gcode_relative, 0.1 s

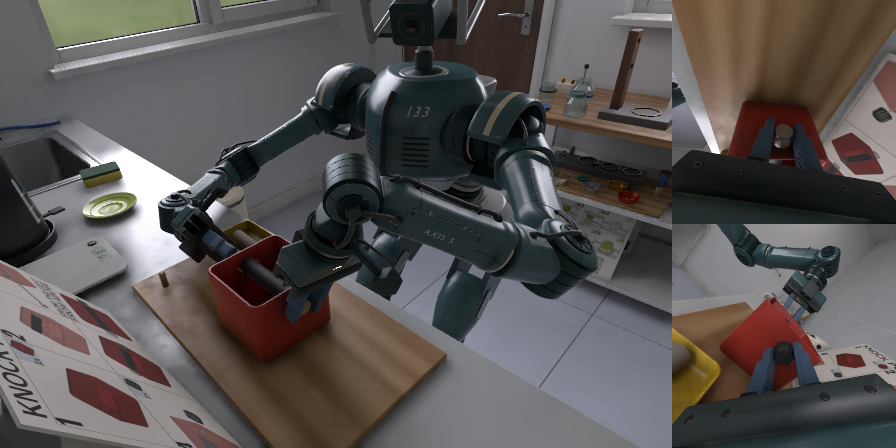R 550 35 93, -1 100 1, 47 0 88, 26. L 548 208 93, 16 -34 -92, 99 0 17, 26. Base. Camera 806 594 512, -55 -65 -53, -73 68 -7

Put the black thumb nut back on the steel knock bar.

T1 G91 G1 X-0.1 Y2.8 Z0.0 A0.0 B0.0 C0.0 S15.9
T2 G91 G1 X0.0 Y0.0 Z0.0 A0.0 B0.0 C0.0 S14.1
